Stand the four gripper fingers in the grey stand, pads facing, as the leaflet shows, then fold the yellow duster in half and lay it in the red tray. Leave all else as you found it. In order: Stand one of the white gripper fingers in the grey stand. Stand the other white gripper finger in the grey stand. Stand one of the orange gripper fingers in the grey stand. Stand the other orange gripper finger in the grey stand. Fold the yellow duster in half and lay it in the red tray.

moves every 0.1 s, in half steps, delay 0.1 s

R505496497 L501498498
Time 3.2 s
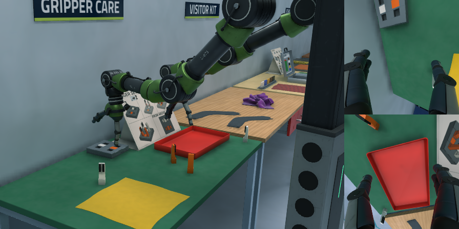C515 R516630716500600500425500566126t500425646i512574647m488574647e568543678 L437627653464588532566548442126t500575645i512426647m488426647e511564588

R505502497e499496502 L501504498
R505514497e497514503 L501516498e496514505
R507530495e499532502 L504532498e496530505
R507536495e497536503 L503538500e496536505
R505530497e497528503 L503532500e496528505
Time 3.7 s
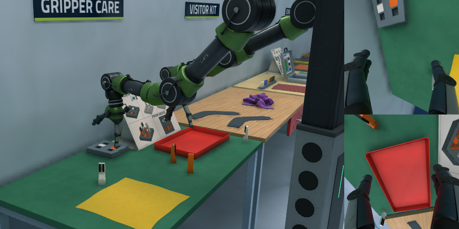C515 R516633716500600500425500566126t500425646i512574647m488574647e567546678 L437631652464588531566548442126t500575645i512426647m488426647e511567588

Re497512503 L501516498
hold
hold
hold
hold
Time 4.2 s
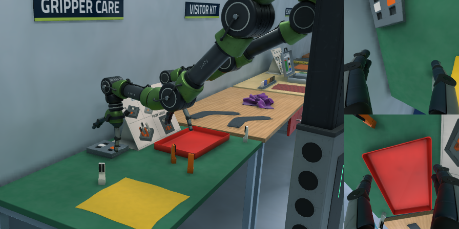C515 R516636716500600500425500566126t500425646i512574647m488574647e567550678 L437634653464588532566548442126t500575645i512426647m488426647e511572588

hold
R516498516504514501500t500502500i500498500m500498500
R528502539509528502500t500511500i500489500m500489500
R544504565514546502500t500512500i500488500m500488500
R556504586517558501500t500511499i500489499m500489499
R569504596520568501500t500510499i500490499m500490499
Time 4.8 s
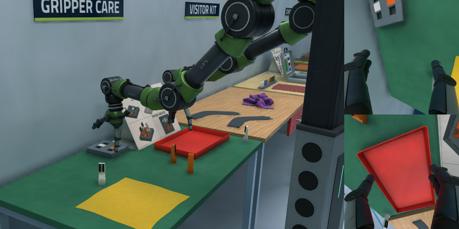C515 R519637722500600504434497575113t500434646i512564647m488564647e571552680 L437634652464588532566548442126t500575645i512426647m488426647e511572588

R577502598517574501500t500511500i500489500m500489500
R587502593516576500500t500512500i500488500m500488500
R593500588516578500500t500513500i500487500m500487500
R600498580513580500500t500512500i500488500m500488500
R604496576511582499500t500512500i500488500m500488500
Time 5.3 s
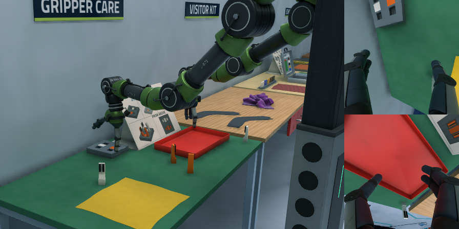C515 R535638743506599515481486597081t500450645i512548647m488548647e582557688 L437634653464588532566548442126t500575645i512426647m488426647e511572588

R610496568508584499500t500512500i500488500m500488500
R614494560506584499500t500508500i500493500m500493500
R618492551503586500500t500507499i500495499m500495499
R622490544500590500500t500503500i500497500m500497500
R627488535496592502500t500505499i500496499m500496499
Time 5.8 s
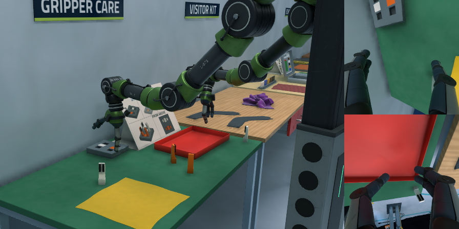C515 R558638758516598514541481589052t500465645i512534646m488534646e598564691 L437634653464588532566548442126t500575645i512426647m488426647e511572588

R629486526493594505500t500514497i500489498m500489498
R631482515489598507500t500502500i500498500m500498500
R630478504488600508500t500510498i500492499m500492499
R627472494484602510500t500494502i500503502m500503502
R622470484480602515500
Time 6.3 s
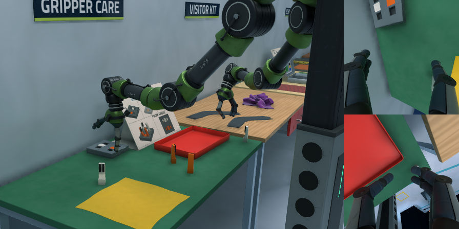C515 R585635764516599496590487542037t500474644i512528645m488528645e615572690 L437634653464588531566548442126t500575645i512426647m488426647e511571588

R612474478478598518500i500504501m500504501
R596484475479588519500
R565508478483562514500
R536526485491536508500
R512528492
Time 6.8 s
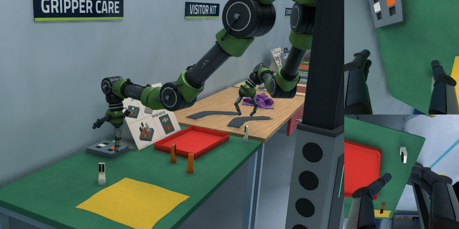C515 R607631760495597477597500477043t500469646i512530647m488530647e630579683 L438634653464588531566548442126t500575645i512426647m488426647e511571588

hold
hold
hold
hold
hold
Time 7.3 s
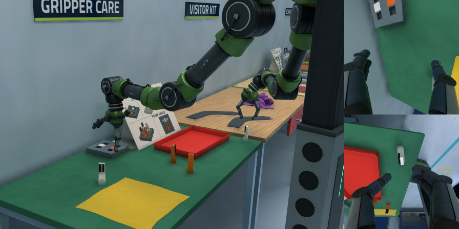C515 R608635760492597475596500471044t500469646i512530647m488530647e631580682 L437634653464588531566548442126t500575645i512426647m488426647e511571588

hold
R500496497
hold
R501494496
R501496496
hold
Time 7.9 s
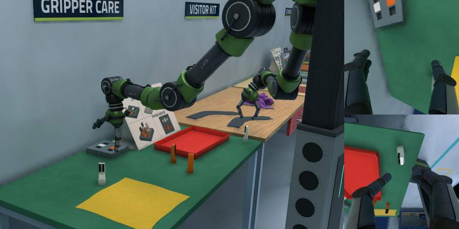C515 R608635760492597475596500471044t500469646i512530647m488530647e631580681 L437634653464588531566548442126t500575645i512426647m488426647e511571588

hold
R503528500t500504500i500496500m500496500
R503556503t500505500i500495500m500495500
R505570504498502499500t500505500
R503566503t500505500i500495500m500495500
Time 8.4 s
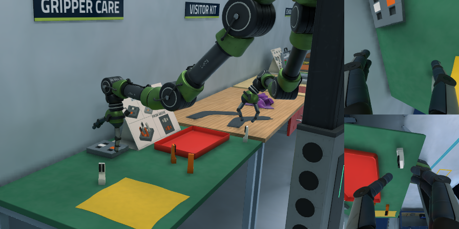C515 R609640760492597475596500471037t500473646i512527646m488527646e631580682 L437634653464588531566548442126t500575645i512426647m488426647e511571588

R503558500t500505500i500495500m500495500
R501548498t500505500i500495500m500495500
R500536497t500505500i500495500m500495500
R500526497t500505500i500495500m500495500
R500514497t500505500i500495500m500495500
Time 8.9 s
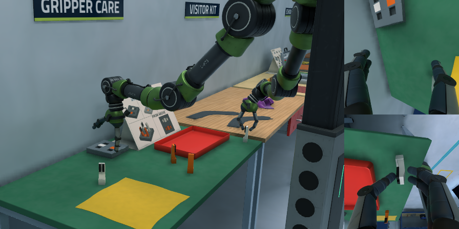C515 R609652761493596474595499470023t500480645i512520646m488520646e631578685 L437634653464588531566548442126t500575645i512426647m488426647e511571588

R500506497t500505500i500495500m500495500
Rt500505500i500495500m500495500
Rt500501500i500495500m500495500
Rt500503498i500498499m500498499
Rt500509496i500495497m500495497
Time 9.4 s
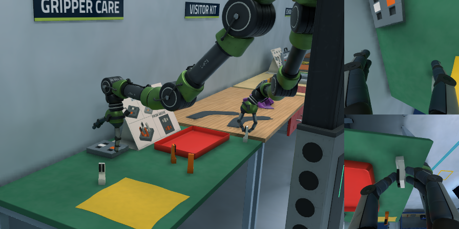C515 R609653761493597475595499470015t500483646i512515647m488515647e631577686 L437634653464588531566548442126t500575645i512426647m488426647e511571588

Rt500514494i500492496m500492496
hold
Ri500491497m500491497
hold
R498482496504500498500 L509494486506494505500
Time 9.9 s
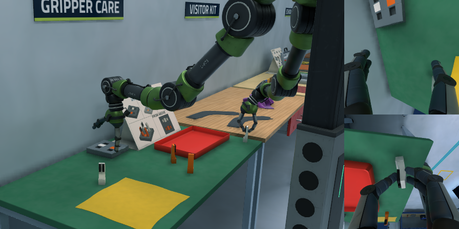C515 R609653761493596475595499470013t500485645i512515646m488515646e631577685 L437634653464588531566548442126t500575645i512426647m488426647e511571588

R494458492508498499500m500490497 L522484467518484513500
R476442482525484495500 L541470438530466517500
R453436466549464488500 L559454414540448515500
R429444451565440481500 L571444395543432507500
R414454444570424475500 L578438388545422496500
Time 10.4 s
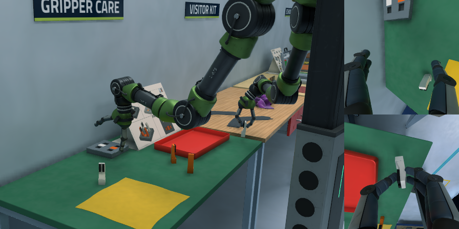C515 R604645758499600492598500482013t500485645i512515646m488515646e629584676 L444628643449578536571562466126t500575645i512426647m488426647e523584576

R407464443565414471500 L576436386544414485500
R404474446558408468500 L576436389545412475500
R406478448554406467500 L575436391544410466500
R410482449551404464500 L576436389542410459500
R413482448548402464500 L576434389541412454500
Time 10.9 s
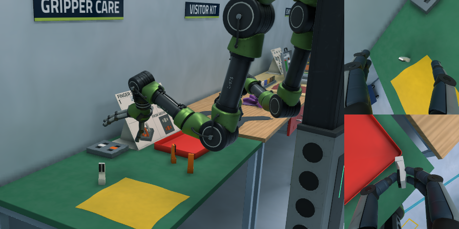C515 R585638748509591541588474540013t500485645i512515646m488515646e624593653 L460615620440576525579551534126t500575645i512426647m488426647e544595556

R416482448545402462500 L575434388540416452500
R416480451542402462500 L573436389537420455500
R417482452540400461500 L572438391533426457500
R418482455539400459500 L565444403528436463500
R419482454537400458500 L552454421522450474500
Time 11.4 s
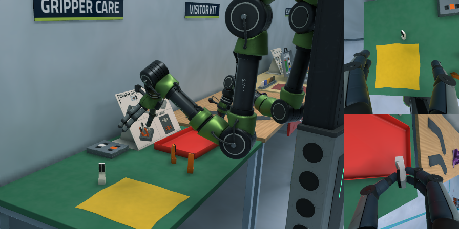C515 R566634739490572569532437571013t500485645i512515646m488515646e624595642 L476602596455588516553511584126t500575645i512426647m488426647e558596546

R418482455533400457500 L536468447513466485500
R418480455531400456500 L520484470506482492500
R416480457531400453500
R414480457530400452500 L504498495
R412478456527400449500 L501498498
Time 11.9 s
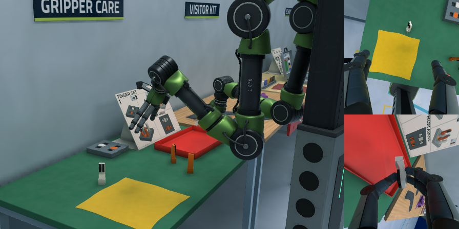C515 R548630729460562567460422549013t500485645i512515646m488515646e623595639 L482597588461591516536500593126t500575645i512426647m488426647e565596544

R411476454525402448500
R408476455523402444500
R403476454523404441500
R397474451520404438500
R393472447515406435500
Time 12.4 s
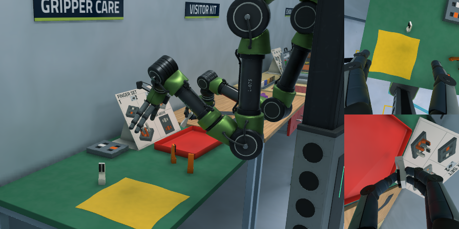C515 R528626719446572543417445489013t500485645i512515646m488515646e613593643 L482597588461591515536500593126t500575645i512426647m488426647e565596544

R387470445511410431500
R383468444508416428500t500510496m500489496
R390470448505428431500
R408474455502442442500
R437480466500462459500
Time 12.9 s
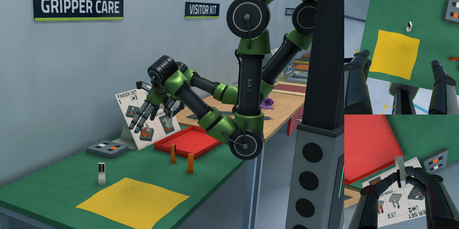C515 R504620708469593521425489435013t500485645i512515646m488515646e589583649 L481597588461591515536500593126t500575645i512426647m488426647e565596544

R467488480498480477500
R491494492499492492500
hold
hold
hold
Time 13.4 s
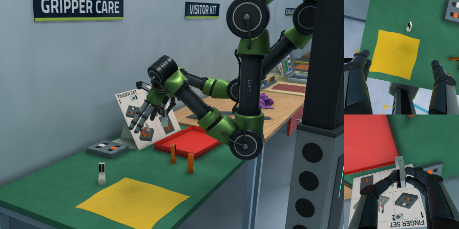C515 R498619704480596517433499426013t500485645i512515646m488515646e577576650 L482597588461591515536500593126t500575645i512426647m488426647e565596544

hold
R501498498
R503500500
L504498498
hold
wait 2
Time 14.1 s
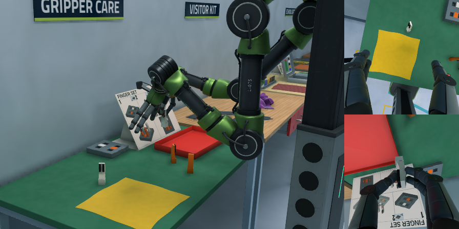C515 R498619705480596517433499426013t500485645i512515646m488515646e578576650 L482597588461591515536500593126t500575645i512426647m488426647e565596544

hold
B505501503
B515503508
B525505514
B534507518
B542509523
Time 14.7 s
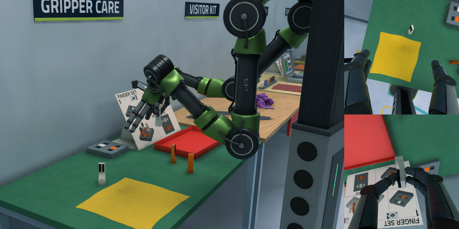C515 R489618705479596516435499424013t500485645i512515646m488515646e571576653 L476596587460590514534500594126t500575645i512426647m488426647e561596546

B548510526
L499500499 B551511528
B552512529
B551512529
B549511527
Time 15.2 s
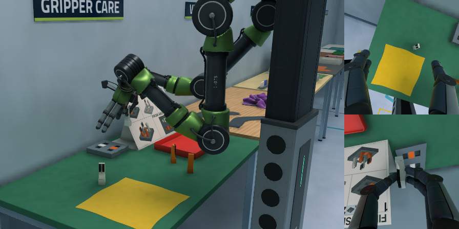C515 R450619705478596514444499417013t500485645i512515646m488515646e540576660 L449597586459591510524500597126t500575645i512426647m488426647e540596554

B545509524
B538508521
B529506517
B520504511
B510502505
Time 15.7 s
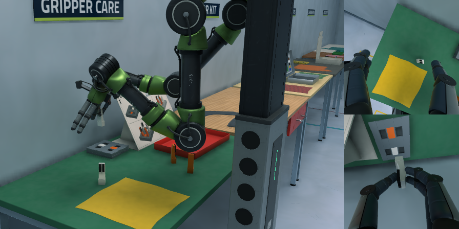C515 R421620701477597512450499413013t500485645i512515646m488515646e513576665 L430597583459591507516500599126t500575645i512426647m488426647e523596558

hold
hold
hold
Rt500510497m500489495
hold
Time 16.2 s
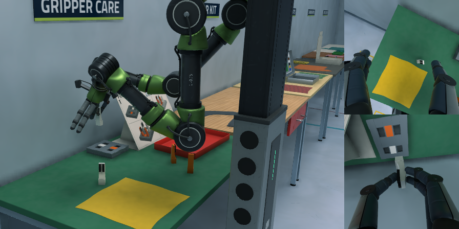C515 R421619701476596512451499413013t500485645i512515646m488515646e510576665 L430596583458591507516500599126t500575645i512426647m488426647e521596559

hold
hold
hold
R506524501
R504556502
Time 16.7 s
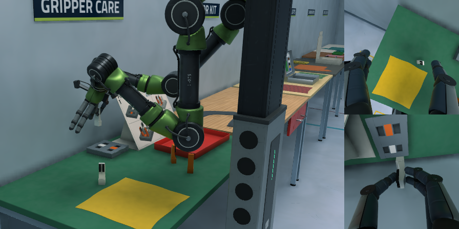C515 R420619701476596512451499413013t500484645i512514646m488514646e509576665 L429597583458591507516500599126t500575645i512426647m488426647e520596559

R504592505
R501610504
R502604503
R504582502
R504548499
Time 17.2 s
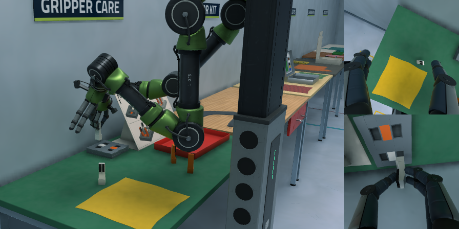C515 R420639702477597512451499413013t500484645i512514646m488514646e510576665 L429597583458591507516500599126t500575645i512426647m488426647e520596559

R504522499
hold
hold
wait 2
R500502500500498500500
R497506500500498497500
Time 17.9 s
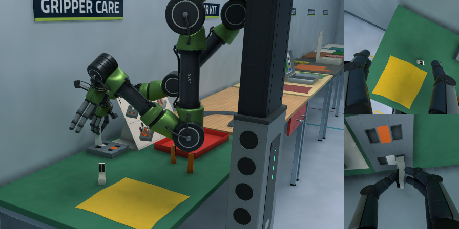C515 R420643702476596512451499413013t500484645i512514646m488514646e509576665 L429597583458591507516500599126t500575645i512426647m488426647e520596559

R496510501502498496500
R496510501504498495500
R497510500
R500510500
R500510500
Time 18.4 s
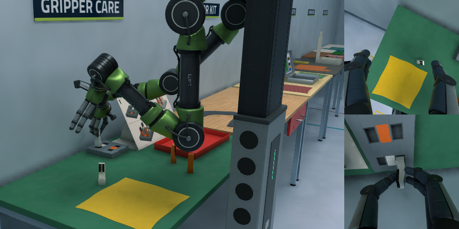C515 R419646702479597513452501412013t500484645i512514646m488514646e506573665 L429597583458591507516500599126t500575645i512426647m488426647e520596559

R502508499 L503498500
R503510500
R503510500
R503512500t500512495i500493497m500491496
R503512500
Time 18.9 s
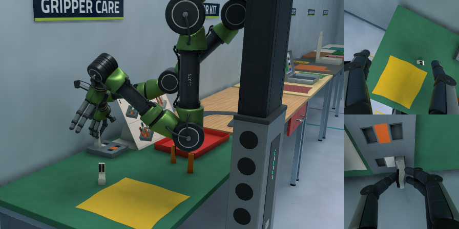C515 R419648702479597513452502412013t500484645i512514646m488514646e505572666 L429597583458591507516500599126t500575645i512426647m488426647e520596559

R503510500
R503510500
R503508500
hold
hold
